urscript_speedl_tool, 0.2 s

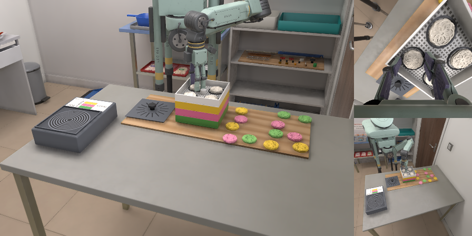R 66 526 1223, 0 100 0, 40 0 -91, 56. Base. Camera 656, -1 49 87, 100 2 0

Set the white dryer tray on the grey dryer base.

speedl(in_tool([0.000, 0.000, -0.066, 0.00, 0.00, 0.00]), a=5)
rq_move(136)
set_base([0.000, 0.000, 0.00])
